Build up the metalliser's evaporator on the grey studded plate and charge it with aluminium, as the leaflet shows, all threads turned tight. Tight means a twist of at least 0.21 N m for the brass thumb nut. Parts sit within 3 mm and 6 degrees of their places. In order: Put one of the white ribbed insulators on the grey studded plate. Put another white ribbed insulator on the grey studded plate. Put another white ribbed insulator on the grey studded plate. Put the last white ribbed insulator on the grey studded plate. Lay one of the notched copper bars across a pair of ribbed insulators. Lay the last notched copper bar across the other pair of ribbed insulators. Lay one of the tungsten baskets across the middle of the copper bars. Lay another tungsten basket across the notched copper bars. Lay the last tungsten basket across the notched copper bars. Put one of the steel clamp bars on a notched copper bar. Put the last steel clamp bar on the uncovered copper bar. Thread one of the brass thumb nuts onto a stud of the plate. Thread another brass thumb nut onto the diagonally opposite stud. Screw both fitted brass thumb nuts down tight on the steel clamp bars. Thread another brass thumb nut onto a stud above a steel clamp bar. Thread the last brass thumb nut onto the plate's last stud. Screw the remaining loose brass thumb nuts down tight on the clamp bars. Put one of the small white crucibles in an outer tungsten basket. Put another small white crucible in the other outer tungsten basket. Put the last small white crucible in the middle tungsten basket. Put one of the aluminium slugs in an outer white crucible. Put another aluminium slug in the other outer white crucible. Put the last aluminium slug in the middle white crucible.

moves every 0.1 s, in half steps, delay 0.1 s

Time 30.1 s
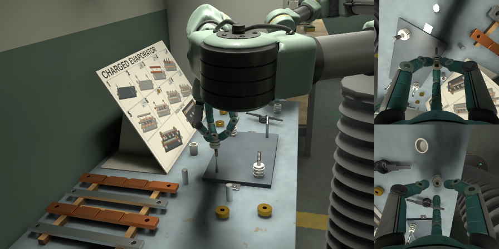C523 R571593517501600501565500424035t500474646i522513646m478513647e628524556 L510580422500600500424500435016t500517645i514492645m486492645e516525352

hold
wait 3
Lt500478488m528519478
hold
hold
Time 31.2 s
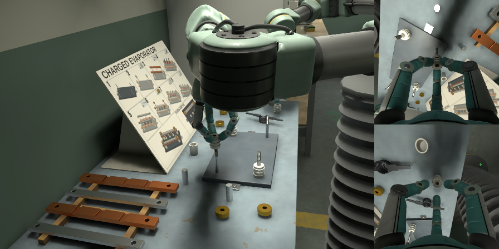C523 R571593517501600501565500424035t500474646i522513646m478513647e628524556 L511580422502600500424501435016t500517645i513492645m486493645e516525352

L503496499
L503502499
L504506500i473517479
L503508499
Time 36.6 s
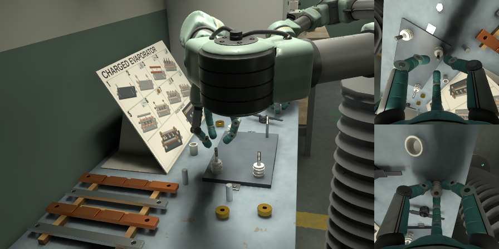C523 R572602517500600500565500424024t500481647i517510647m482510647e629530556 L511583422507600500424505435033t500525646i521488646m479488646e515527353

Rt500509496i490494495m510494495
Rt500514494i484491491m516491491
hold
hold
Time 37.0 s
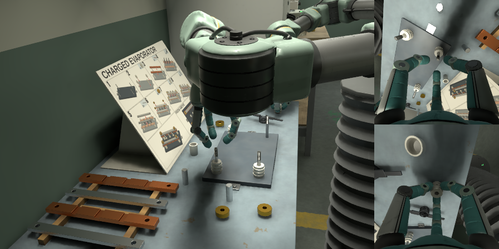C523 R572602517500600500565500424018t500484646i515508646m484510646e629530556 L511583422507600500424505435033t500525646i521488646m479488646e515527353

Rt500511495m514491492
Rt500510495m513491493
Ri487493493m512492493
Rt500509495
Rm511492494
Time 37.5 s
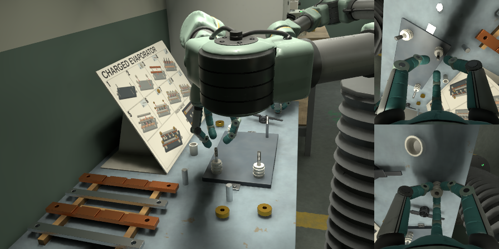C523 R572602517500600500565500424018t500484646i515508646m484510646e629530556 L511583422507600500424505435033t500525646i521488646m479488646e515527353

R502494501 L499496497500498500500t500505500i504497500m495497500
R502472501t500511495i486493492m512492493 L482496487500494500500t500512500i510494500m490494500
R502444501t500512495i485492492m514491493 L460496474499488502500
R501410498t500512494i484492491m515491492 L431498455498480503500
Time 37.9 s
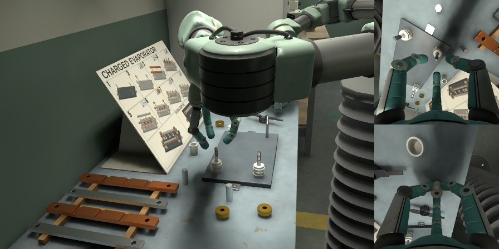C523 R572600517500600500565500424018t500484646i514508646m484509646e629529556 L509582421508600500426505433047t500532646i527484646m473485646e516527352

R501390491 L413498442500476504500
R490390469i485492492 L401498435500472504500
R479406441t500511495m514491492 L400496434500472504500
R466440412498500499500 L400496434497470505500
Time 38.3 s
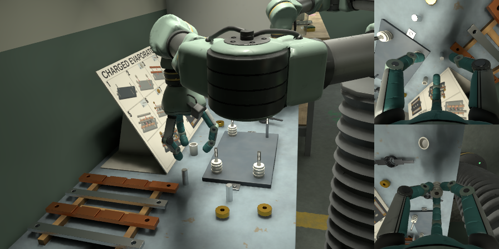C523 R571582514500600500565501424018t500484646i514509646m484510646e629519556 L493582412506600500436504423056t500537646i531482646m469482646e518526347

R457468396 L398496433499470506500
R454490385 L398498433499470506500
R455496383 L399498436499472506500
R456498381 L400498437500472504500
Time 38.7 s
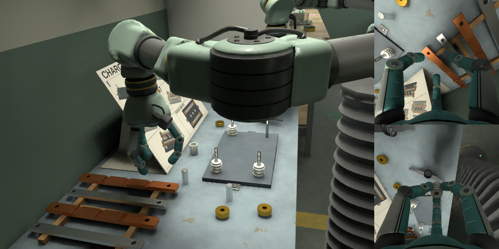C523 R563577496500600500565500424018t500484646i514509646m484509646e614515548 L475583400503600500451502413056t500537646i531482646m469482646e519525345

R457496384 L404498439500472504500
R459498392 L413510442500474504500
R464500404 L428524453499480506500
R470504422 L454538468498488503500
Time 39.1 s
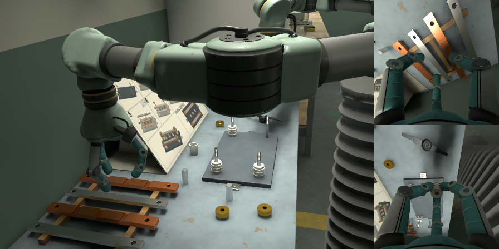C523 R554577476500600500565500424018t500484646i514509646m484509646e598516534 L457584389501600501467501406056t500537646i531482646m469482646e517525349

R478510438 L476544486
R488514461 L493538496
R495516481 L500528500
R501512494 L504514500
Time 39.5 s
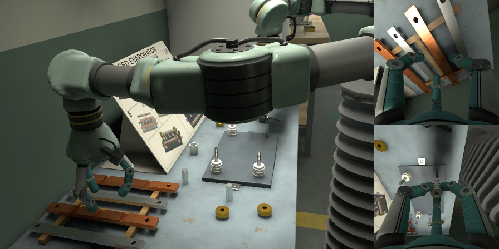C523 R550579465500600500565500424018t500484646i514509646m484509646e589517524 L452592385501600500470500405056t500537646i531482646m469482646e515529353

hold
hold
hold
hold
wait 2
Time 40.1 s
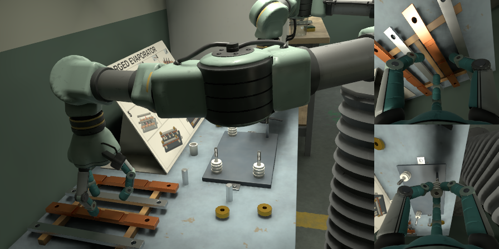C523 R550580465500600500565500424018t500484646i514509646m484509646e589519524 L452593385500600500470500405056t500537646i531482646m469482646e515530353

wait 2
Ri486492493m514492493
hold
R504502500504500500500
R505506499507500500500
R505508499
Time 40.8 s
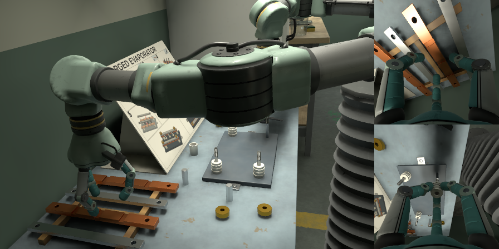C523 R550581465500600501565501424018t500484646i514509646m484510646e589518524 L452593385500600500470500405056t500537646i531482646m469482646e515530353

R504508498
R503510499
R503510502m513492493
R503510502t500510495
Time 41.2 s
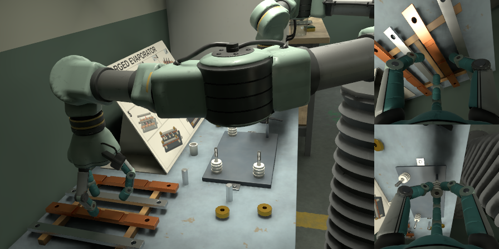C523 R550583465500600503565502424018t500484646i514509646m484510646e588519522 L452593385500600500470500405056t500537646i531482646m469482646e515530353

R503506502
R503504499
hold
hold
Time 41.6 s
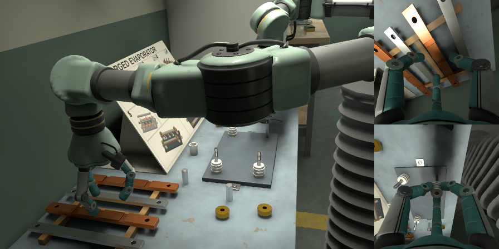C523 R550584465500600503565502424018t500484646i514509646m484510646e588520522 L452593385500600500470500405056t500537646i531482646m469482646e515530353

hold
R504510500
R503524502
R503544502
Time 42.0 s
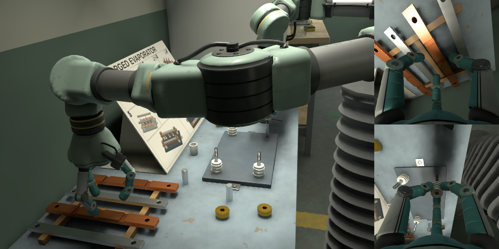C523 R550585465500600503565502424018t500484646i514509646m484510646e588520522 L452593385500600500470500405056t500537646i531482646m469482646e515530353

R502552501
R503554499
R503548499
R503538499
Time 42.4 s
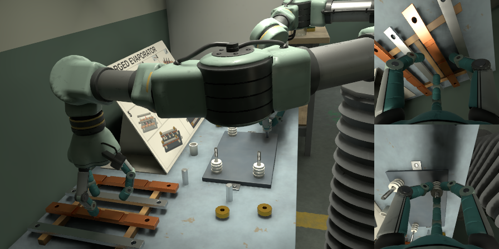C523 R550595465501600503565502424018t500484646i514509646m484510646e587526522 L452593385500600500470500405056t500537646i531482646m469482646e515530353

R503528502
hold
hold
R503500499
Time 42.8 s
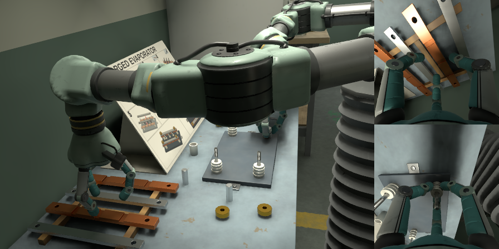C523 R550600465500600503565502424018t500484646i514509646m484510646e587531522 L452593385500600500470500405056t500537646i531482646m469482646e515530353

Rt500512494i483492490m514491492
Rt500511495i485493492m512492494
Rt500509496i488494494m510493495 L503498502
R503498499t500503499i496498499m504498499 L502512501
R503496499t500499500i501500500m499500500 L501526503
R503494499t500498500i502501500m498501500 L501536503
R503492499t500497500i503502500m497502500 L502536501
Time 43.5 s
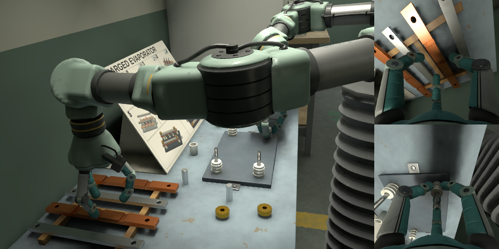C523 R550599465500600503565502424020t500483646i515509647m484510646e587530522 L452595386500600500470500405056t500537646i531482646m469482646e515531353

R503482499t500496500i503502500m497502500 L503528499
R504470500t500494500i505503500m496502500 L504520500
R504454500 L504510500
R503444502
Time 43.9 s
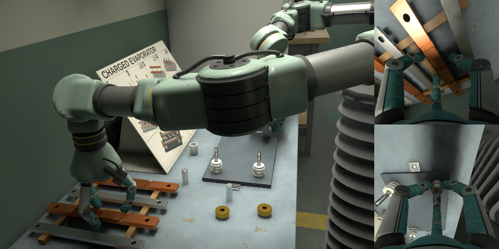C523 R550597465500600503565502424029t500478646i519511646m480512646e587529522 L452602386500600500470500405056t500537646i531482646m469482646e515534354

R502438501
R502442501 L503496502
R503450499
R504460500
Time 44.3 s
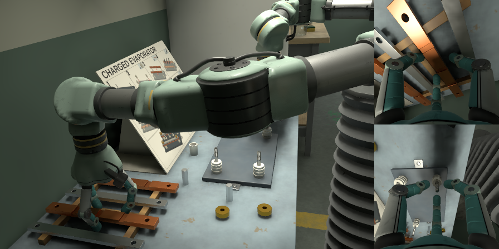C523 R550587465500600503565502424034t500476646i522513646m479513646e588522522 L452602386500600500470500405056t500537646i531482646m469482646e515535354

R504476500
hold
hold
hold
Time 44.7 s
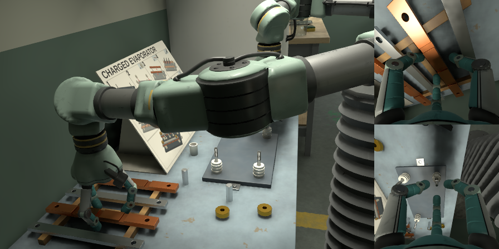C523 R551583465500600503565502424034t500476646i522513646m479513646e588519522 L452602386500600500470500405056t500537646i531482646m469482646e515535355

Lt500489502i497502500m503502500
Lt500491503
Lt500490502
Lt500486499
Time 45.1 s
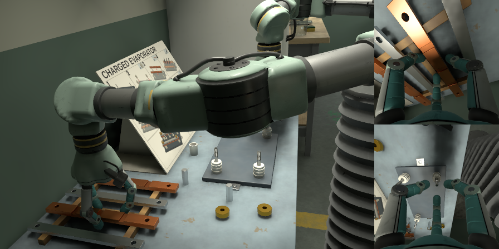C523 R550583465500600503565502424034t500476646i522513646m479513646e588519522 L452602386500600500470500405047t500529649i529483646m471484646e515535355

Lt500484498
Lt500485497
Lt500483496i499501501m501501501
Lt500480493i499504501
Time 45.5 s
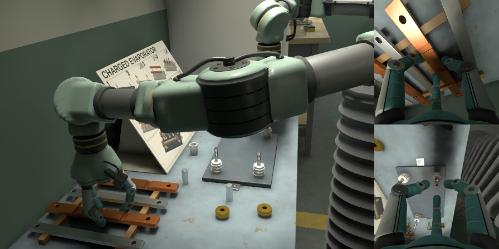C523 R550583465500600503565502424034t500476646i522513646m479513646e588519522 L452602385500600500470500405041t500519649i528481646m472482646e515535355

Lt500478491i498508501m502505501
Lt500475486i498513499m502509499
Lt500476485i497517497m503515498
Li496517495m504517496
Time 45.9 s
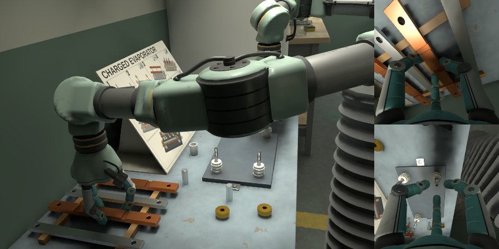C523 R550583465500600503565502424034t500476646i522513646m479513646e588519522 L452602386500600500470500405040t500514648i528479648m472479648e515535355

hold
R502496504500502500500t500495500i504502500m496502500 L504492500
R508486518500504500500t500494500i505503500m495502500 L504468500
R514476539500510500500 L505438499
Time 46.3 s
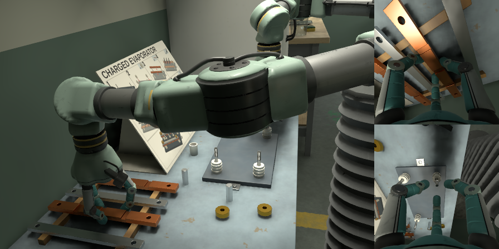C523 R550583465501600503565502424038t500473646i523513646m477514646e588519523 L452602386500600500470500405040t500515648i528480647m472480647e515535355

R527476572499516502500i502501500 L512404503501508503500
R536484596499522502500 L525384505501518503500
R542494613497526501500 L553398513502532501500
R542496618497528501500e581512580 L577424520500540500500
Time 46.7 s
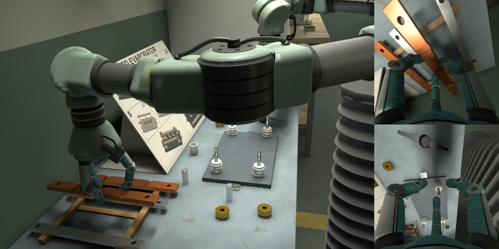C523 R554579478500600502557502418045t500470646i526515647m474515646e595517531 L454587386499600500464500407040t500515648i528480647m472480647e516528351

R540498614498528499500e582514574 L598460523498546499500
R538498606500524500500 L605480527500546500500
R532498591500522500500 L609494527501548498500
R529498577500518500500 L611496528501546498500
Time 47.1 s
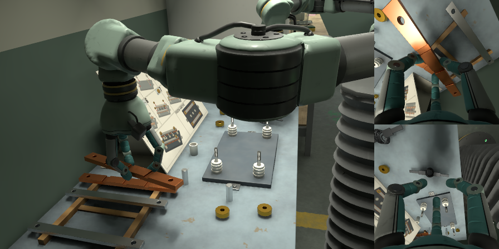C523 R561579498500600501542501409045t500470646i526515647m474515646e610519545 L470581390499600500440500420040t500515648i528480647m472480647e520524341

R523496560500514500500 L611496528501548498500
R518498545500510500500 L611496528500546500500
R511498525 L610496530501548498500
L610494534501546498500e505492496
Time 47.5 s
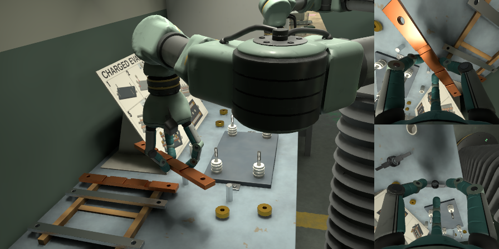C523 R564579508500600500535500406045t500470646i526515647m474515646e619519551 L489581395500600500419500441040t500515648i528480647m472480647e524524334

R503498502 L606494541501546498500
L602494548501546498500
L599494556501548498500
L595494563501548498500
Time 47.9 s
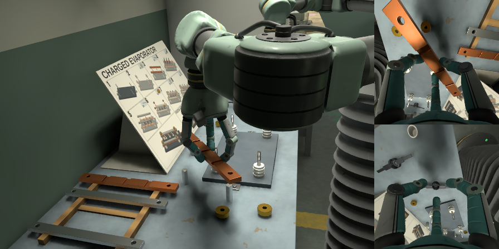C523 R564579509500600501534500406045t500470646i526515647m474515646e620519552 L507581403500600500406500466040t500515648i528480647m472480647e524524334

L593494567500546500500
L593496567500546500500
L593496567501546498500
L591496565501546498500
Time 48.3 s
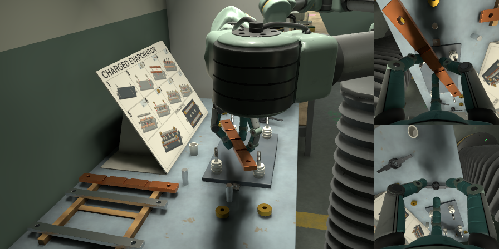C523 R564579509500600501534500406045t500470646i526515647m474515646e620519552 L524581414500600500400500495040t500515648i528480647m472480647e519523343

L590496564501546498500
L585496561501544498500
L575502554501536498500
L561506543503524499500
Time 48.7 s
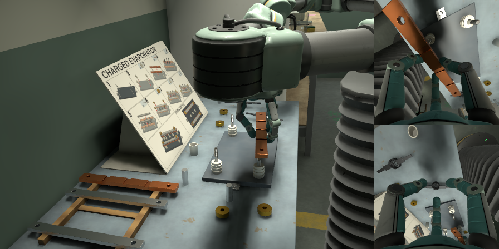C523 R564579509500600501534500406045t500470646i526515647m474515646e620519551 L539582426501600500403501522040t500515648i528480647m472480647e514524358

L540512526503512499500
L521514512
L507510504500502500500
L503502499
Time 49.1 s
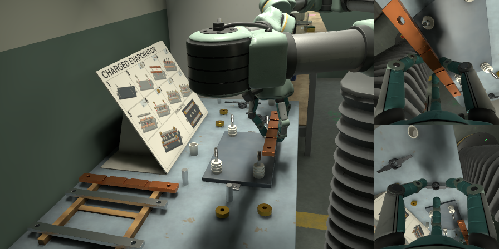C523 R565579509500600501534500406045t500470646i526515647m474515646e620519551 L545585431501600500405501530040t500515648i528480647m472480647e512526368

hold
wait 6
L502494501
L499494506503498499500
L497492510
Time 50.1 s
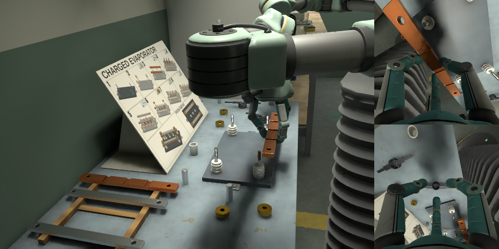C523 R565579509500600501534500406045t500470646i526515647m474515646e620519551 L545585431501600500405501531040t500515648i528480647m472480647e512526369

L494492510
L494492510501500498500
L496492511
L496492511503498499500
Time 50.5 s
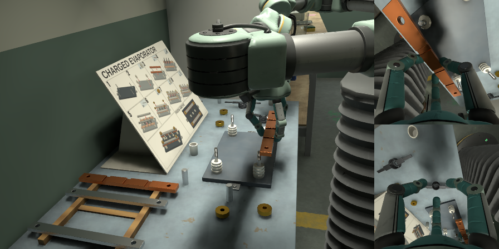C523 R565579509500600501534500406045t500470646i526515647m474515646e620519551 L544585432502600501405501530040t500515648i528480647m472480647e512526369

L496494511
L496496511
L496496511
L496496511
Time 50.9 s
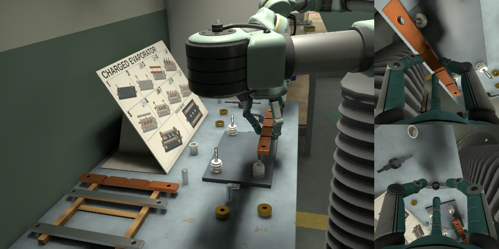C523 R565579509500600501534500406045t500470646i526515647m474515646e620519551 L542585434502600502404501529040t500515648i528480647m472480647e511526370

L494496510
L496498507
L500502504
L501504503
